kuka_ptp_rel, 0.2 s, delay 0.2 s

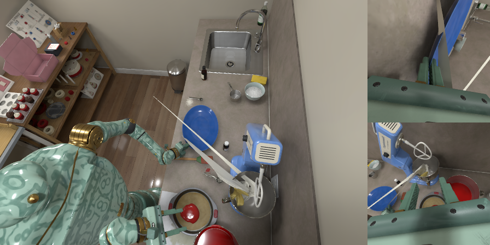R joints 99 25 -83 122 77 -95 106, 461 14 1408, 75 34 -57, 41 -91 0, 46. L joints -1 39 -40 85 -12 -83 50, 371 457 937, 55 69 -47, 26 40 88, 4. Torso joints 572. Base. Camera 557 25 2130, -19 44 -88, 98 19 -12

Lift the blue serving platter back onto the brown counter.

R: PTP_REL {A1 0.00, A2 -0.13, A3 -0.02, A4 -0.14, A5 0.00, A6 0.00, A7 -0.03}
L: PTP_REL {A1 0.19, A2 0.13, A3 0.18, A4 -0.07, A5 1.47, A6 0.90, A7 -0.84}
L: GRIP(17.2)
